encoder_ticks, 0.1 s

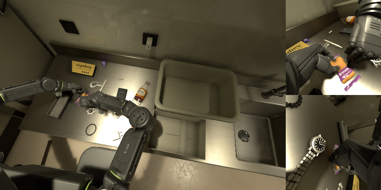R joints 93 20 -114 96 105 -24 -58, 485 78 812, 39 17 -91, -40 92 0, 0, tips 7 36 104, 15 39 104, 5 37 54, -8 36 48, -18 35 43. L joints 91 49 -112 93 125 -31 -9, 528 120 823, -29 -37 -88, -79 62 0, 9, tips 13 -24 105, 13 -54 106, 6 -37 62, -8 -34 55, -18 -33 50. Torso joints 631. Base. Camera 249 -282 1666, 38 2 -92, 16 -99 5
3107,2270,747,3137,3248,1776,1386,0,7,36,104,15,39,104,5,37,54,-8,36,48,-18,35,43,3079,2601,772,3109,3467,1697,1949,9,13,-24,105,13,-54,106,6,-37,62,-8,-34,55,-18,-33,50,631,0,0,2048

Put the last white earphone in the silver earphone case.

3107,2274,743,3144,3244,1778,1391,0,14,48,100,17,28,99,5,38,53,-9,36,47,-18,35,43,3079,2600,773,3108,3467,1697,1949,10,12,-23,105,13,-55,106,5,-37,62,-9,-34,55,-18,-33,50,631,0,0,2048
